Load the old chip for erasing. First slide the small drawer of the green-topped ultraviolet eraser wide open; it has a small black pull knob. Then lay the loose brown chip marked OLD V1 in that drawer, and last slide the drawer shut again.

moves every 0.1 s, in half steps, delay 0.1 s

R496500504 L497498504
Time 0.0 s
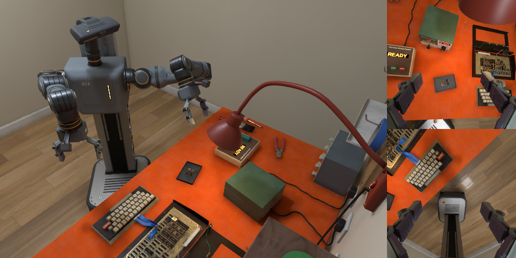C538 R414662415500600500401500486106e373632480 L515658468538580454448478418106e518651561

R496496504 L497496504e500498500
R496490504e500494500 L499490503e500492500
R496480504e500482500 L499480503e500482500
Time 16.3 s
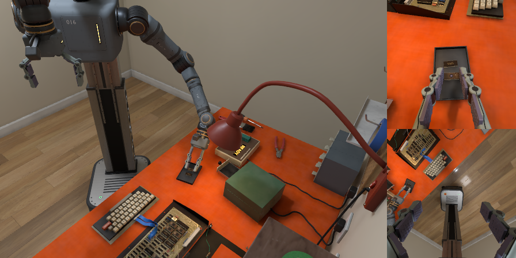C538 R414592415500600500401500486106e373563480 L509726470470568433409500541031e494643569

L555424495476462492500
L579424492470442490500
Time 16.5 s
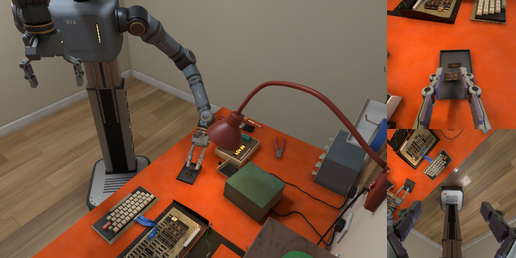C538 R414592415500600500401500486106e373563480 L511722470475566429407503536031e496640572

L599432493472424489500
L612454500479410493500
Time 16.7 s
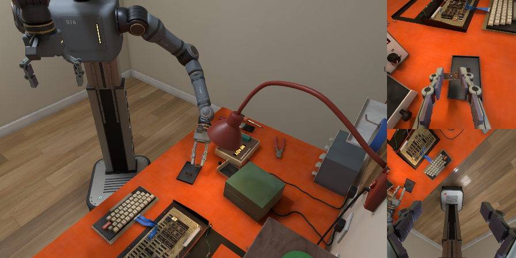C538 R414592415500600500401500486106e373563480 L517716469487560421403508522031e499636575

L616472504487402497500
L615490510496400506500
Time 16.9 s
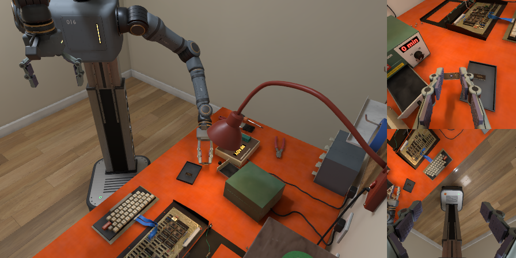C538 R414592415500600500401500486106e373563480 L525712468506555417400510499031e500632578

L610502514504400513500
L600510517513406521500
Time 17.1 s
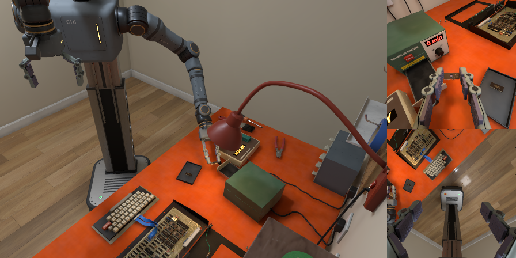C538 R414592415500600500401500486106e373563480 L534711468526554420404508474031e500633578

L587516517517414525500
L564516512517430525500
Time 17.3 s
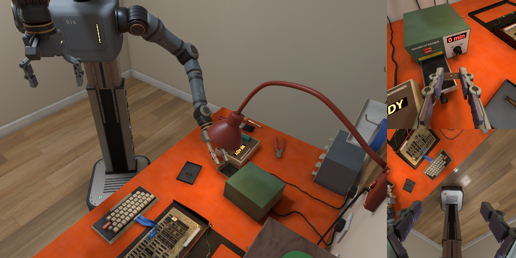C538 R414592415500600500401500486106e373563480 L542712469542558430412504452031e498635576

L542514508513448522500
L521508507510468515500
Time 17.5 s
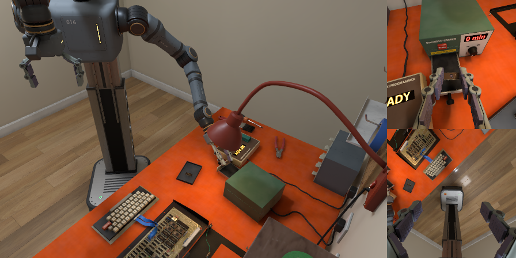C538 R414592415500600500401500486106e373563480 L547713470548562438420502440031e498638573

hold
L502498504
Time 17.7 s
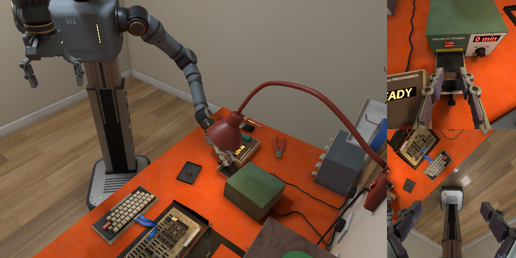C538 R414592414500600500401500486106e373563480 L549714470551567446427500431031e497639570

hold
hold
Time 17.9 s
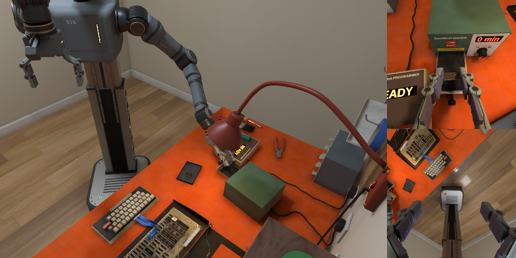C538 R414592415500600500401500486106e373563480 L550714470552568448429500429031e497640570

hold
L502504499
L504512498
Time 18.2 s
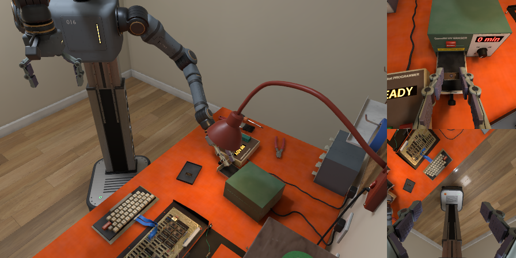C538 R414592415500600500401500486106e373563480 L550714470552568448429500429031e497640570

L508528494
L509540491
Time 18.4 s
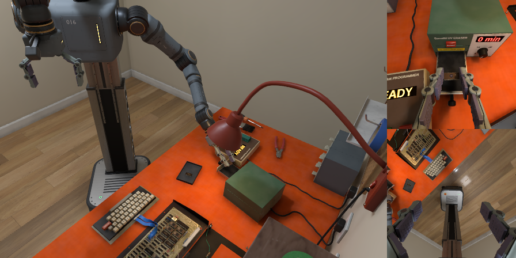C538 R414592415500600500401500486106e373563480 L550715470552568448429500429031e496640569

L509544491
L507540492
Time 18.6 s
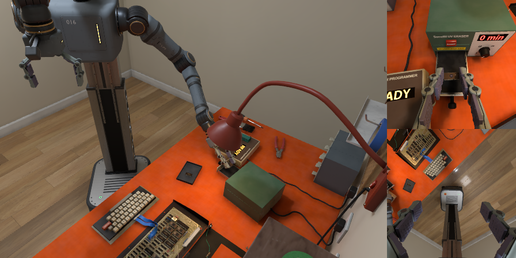C538 R414592415500600500401500486106e373563480 L551718469552568448429500429031e495643567

L503528496
L499516498
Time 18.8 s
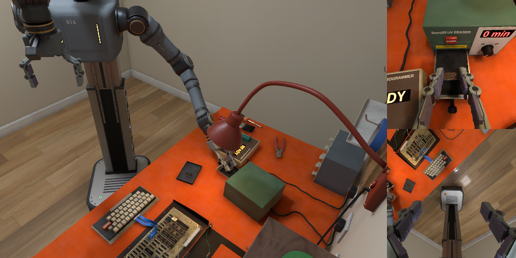C538 R414592415500600500401500486106e373563480 L552721468552568448429500429031e492645565

hold
L498500501499500498510
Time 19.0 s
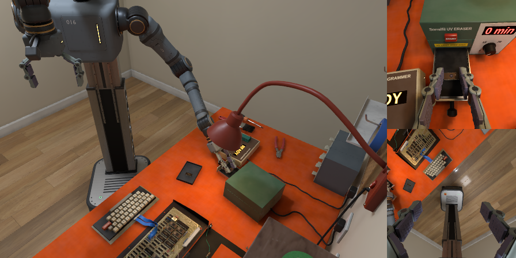C538 R414592414500600500401500486106e373563480 L552723468552568448429500429031e491647563

L498498501499500498509
hold
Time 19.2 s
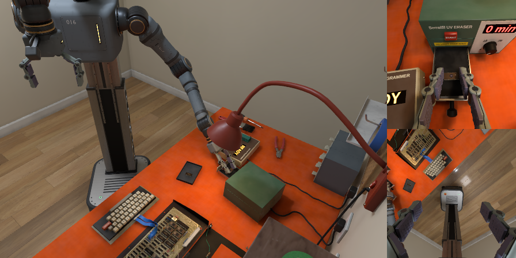C538 R414592415500600500401500486106e373563480 L552724468552568448429500429031e491647563

L498498501500500500500
hold
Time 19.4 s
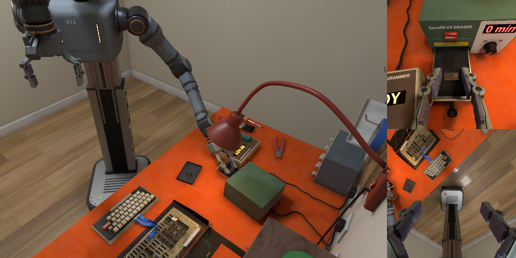C538 R414592415500600500401500486106e373563480 L552724468552568448429500429040e491647563

hold
L497496504
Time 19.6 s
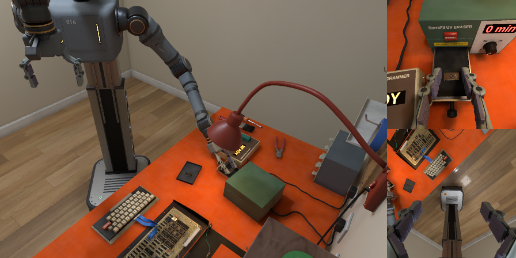C538 R414592415500600500401500486106e373563480 L552724468552568448429500429040e491647563

hold
hold
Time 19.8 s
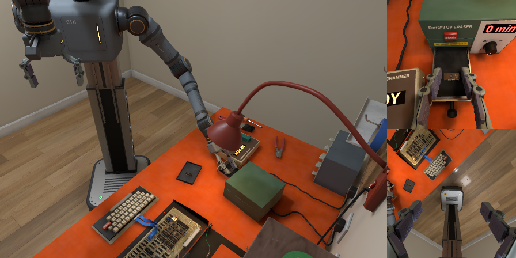C538 R414592415500600500401500486106e373563480 L552724468552568448429500429040e491647563

hold
L494484505
L489470510
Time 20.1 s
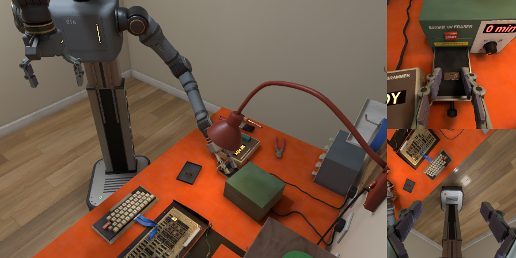C538 R414592415500600500401500486106e373563480 L552724468552568448429500429040e491647563

L475454526499500498500
L459448543496500496500
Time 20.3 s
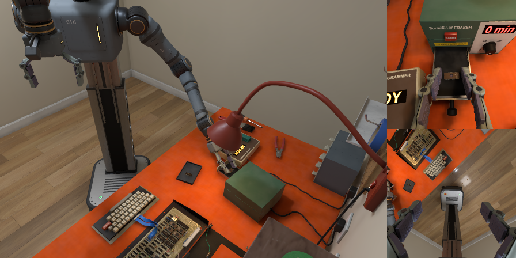C538 R414592414500600500401500486106e373563480 L552723468552568448429500429040e492646564

L437456561495500494500
L422474573491500491500
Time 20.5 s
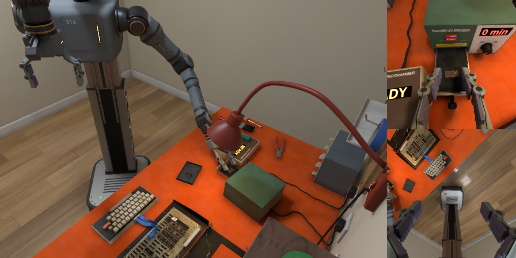C538 R414592414500600500401500486106e373563480 L551720470552568448429500429040e494643568

L429508567491500491500
L447536551
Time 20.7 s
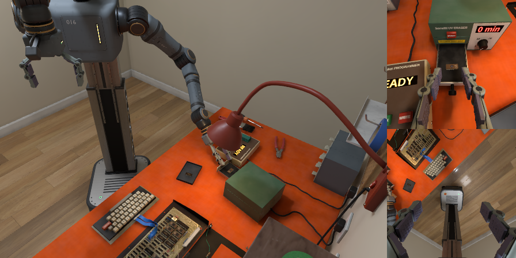C538 R414592415500600500401500486106e373563480 L545716475554565447430500429040e496639575

L479550520
L507550492
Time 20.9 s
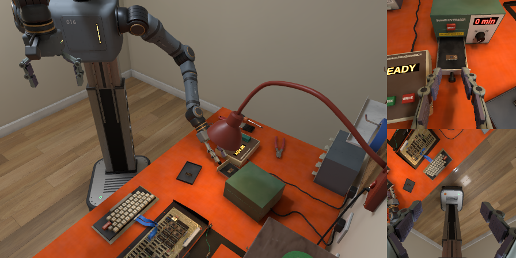C538 R414592415500600500401500486106e373563480 L540718480555563445430500429040e493639579

L532536466
L549520451
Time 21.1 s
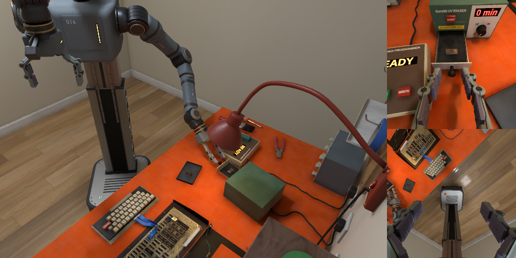C538 R414592415500600500401500486106e373563480 L540722481556562445430500429040e490643579

L560506441
L567500433
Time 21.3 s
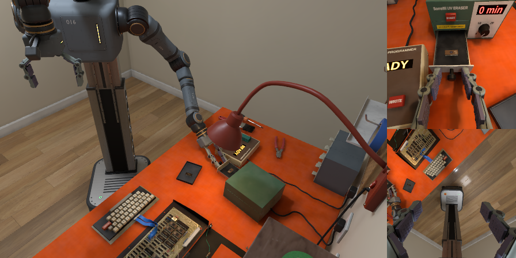C538 R414592415500600500401500486106e373563480 L543725477556562445430500429040e489646574

L571498431
L571496431
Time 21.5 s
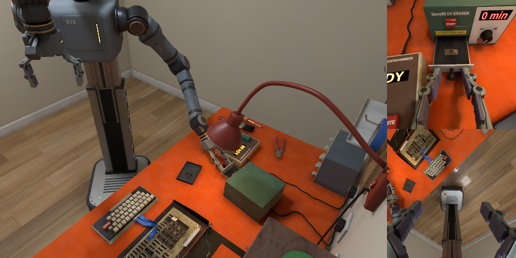C538 R414592415500600500401500486106e373563480 L547725473555562445429500429040e489648569

L562496440
L549494451
